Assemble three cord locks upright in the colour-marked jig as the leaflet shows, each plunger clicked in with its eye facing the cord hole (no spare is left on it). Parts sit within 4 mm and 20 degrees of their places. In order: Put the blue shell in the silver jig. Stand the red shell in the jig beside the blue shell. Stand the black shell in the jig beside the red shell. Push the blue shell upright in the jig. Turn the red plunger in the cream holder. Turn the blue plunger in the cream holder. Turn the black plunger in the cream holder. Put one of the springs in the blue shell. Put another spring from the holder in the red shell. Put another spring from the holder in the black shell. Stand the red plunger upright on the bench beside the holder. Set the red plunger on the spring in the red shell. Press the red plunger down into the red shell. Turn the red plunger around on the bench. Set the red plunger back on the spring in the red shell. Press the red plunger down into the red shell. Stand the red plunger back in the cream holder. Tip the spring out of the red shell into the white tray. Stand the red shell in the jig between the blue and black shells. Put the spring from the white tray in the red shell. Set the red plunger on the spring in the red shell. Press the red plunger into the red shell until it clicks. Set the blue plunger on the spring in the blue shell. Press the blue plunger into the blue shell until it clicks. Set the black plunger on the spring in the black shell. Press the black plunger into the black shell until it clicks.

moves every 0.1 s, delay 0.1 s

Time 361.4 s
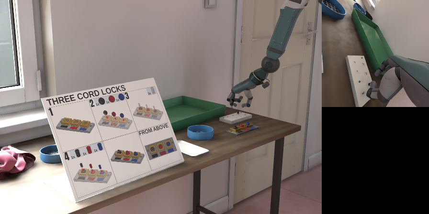C515 R585630716501599517404497527009t517530606i518564608m506543574e644497687

R500510510
R500505505
hold
hold
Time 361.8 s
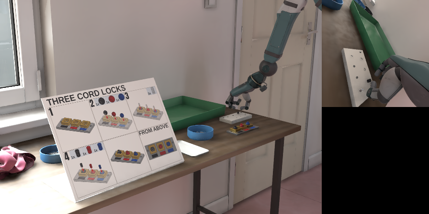C515 R585632719501598518404496528009t517530606i518564608m506543574e642499689

hold
R499503499
R498507498
R499508498500499499500
R499506499
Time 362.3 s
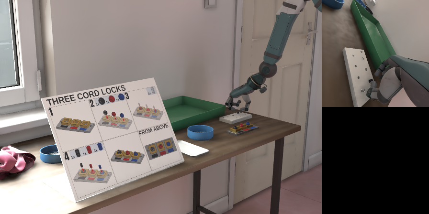C515 R585634718501598518404496528009t517530606i518564608m506543574e642501689

R500503500500500500500
hold
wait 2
Rt500504500i500494500
hold
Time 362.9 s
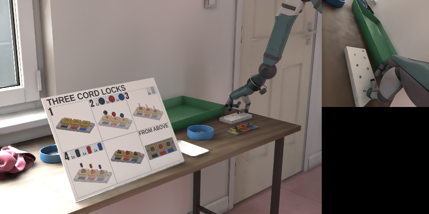C515 R585635718502598518404497527009t517530606i518564608m506543574e641502690

hold
Rt500502500i501494500
Rt500502500i501494500
Rt500498500
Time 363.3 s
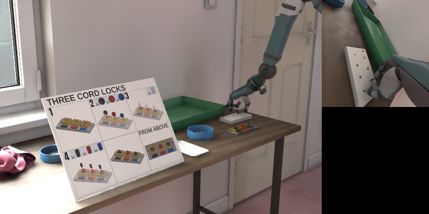C515 R585635718502598518404497527002t517534607i518559609m506543574e641502690

Ri500497499
Rt500500499m500501499
Rt500504500i500497499m500501500
hold
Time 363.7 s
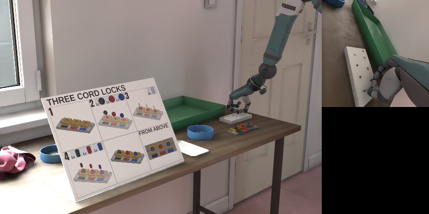C515 R585635718502598518404497527001t517533606i519554608m506543574e641502690

Rt500504500m500500501
Rt500501499i500498499
Rm500500499
Rm500500498
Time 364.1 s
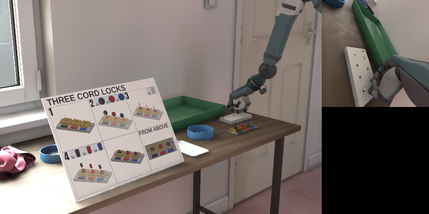C515 R585635718502598518404497527000t517535607i519554609m506543574e641502690

Rt501501499m500500497
hold
hold
R500499500
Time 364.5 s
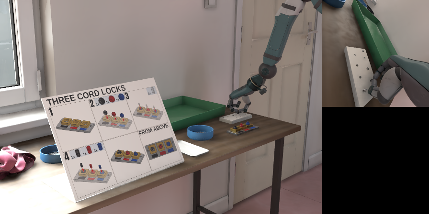C515 R585635718502598518404497527000t517535606i519553608m506543571e641502690

R500498500
R500496500
R500495499
R499490496500499500500
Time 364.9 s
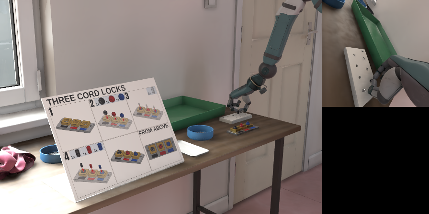C515 R585634718502598518404497527000t518534606i519553608m506543571e641501689

R497483490499498499500
R494476476498495498500
R491472462497492496500
R487476451497490495500
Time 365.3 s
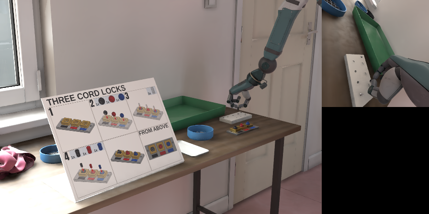C515 R583626711503599516403499522000t518534606i519553608m506543571e645493682

R485484444497489495500
R485494440497488495500
R485502440497488495500
R486510445498489495500
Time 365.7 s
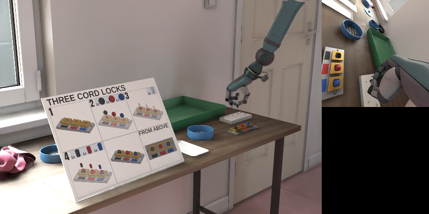C515 R578621691507599514401506508000t518534606i519553608m506543571e646490673

R488516452498491495500
R491517461498493496500
R492515470499494498500
R495511479499496499500
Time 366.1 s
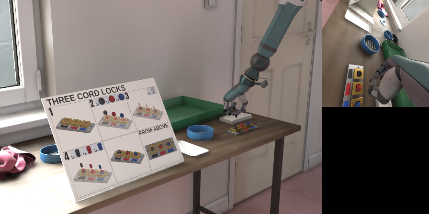C515 R574627670513598513401514493000t518534606i519553608m506543571e639495664

R497508487499498499500
R498503493
R499501497
R500500499500500500500
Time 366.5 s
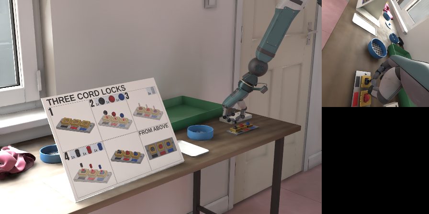C515 R572629666513598512402515490000t518534606i519553608m506543571e637497662

hold
R500501500
R501504501499503500500
R501507501498505501500
R501507501498504501500
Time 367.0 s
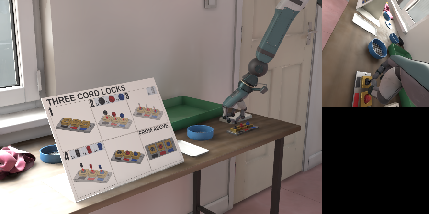C515 R572631666514598511401515492000t518534606i519553608m506543571e636498663

R500505501
R500503500
R500502500
R500501501
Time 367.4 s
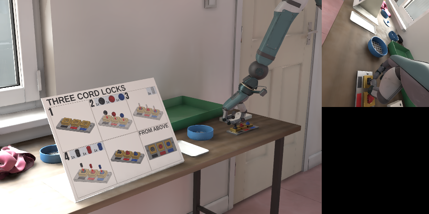C515 R573633666513599509401514494000t518534606i519553608m506543571e635499663

R499501501
hold
R500501500501498502500
R501500500503496504500
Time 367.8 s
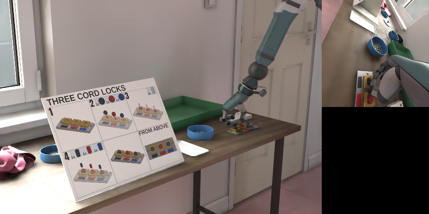C515 R572633666513599510401513494000t518534606i519553608m506543571e635499663

R501500499504494507500
R501500498505493508500
R502501498505493508500
R502501499505494507500
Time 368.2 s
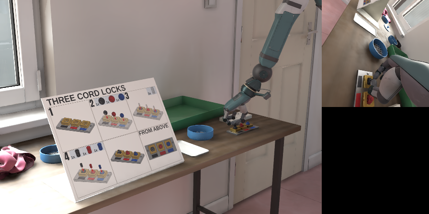C515 R572633666502599516401504486000t518534606i519553608m506543571e635499662

R501500499504495505500
R501500499502497503500
hold
hold
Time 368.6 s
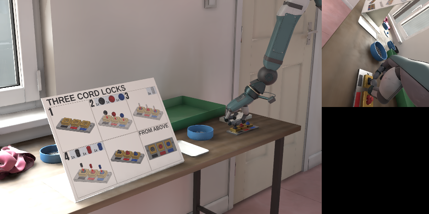C515 R572633665494598520402499480000t518534606i519553608m506543571e635499662

hold
Rt499501500i500499500
Rt501500500i500499500
Rt500498500i500502500
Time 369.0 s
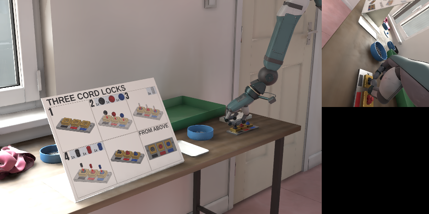C515 R573633665494598521402498480000t518534607i519553608m506543571e635499662

Rt500495501i499505500
Rt500493500i499511500m500500501
Rt500497500m500500502
Rt500500499
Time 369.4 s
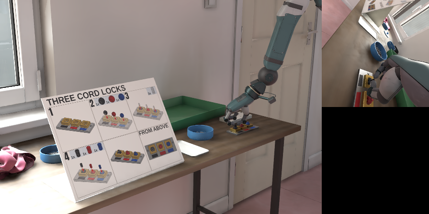C515 R572633665494598520402498480005t518530607i518558608m506543571e635499662

Rm500500502
Rm500500502
R500499500i500500499
R500498500
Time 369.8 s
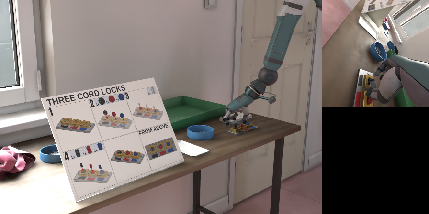C515 R572633665494598520402498480008t518530606i518564608m506543574e635499662

R500496500
R501496501499501500500
R503496501497504501500
R505498501495507503500
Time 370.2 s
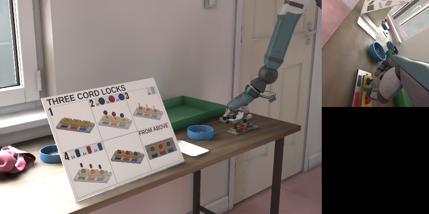C515 R573632666494598520402498481008t518530606i518564608m506543574e635498662

R508500501492511504500
R509501501491512504500
R508501501491511503500
R505501501493508502500
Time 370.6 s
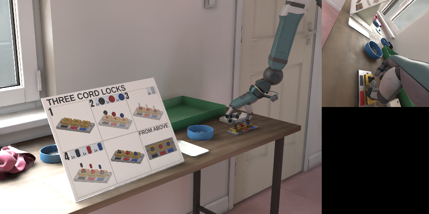C515 R576632665491599508400491499008t518530606i518564608m506543574e636498663

R503501501496505502500
R502500501498503501500
hold
R501500500
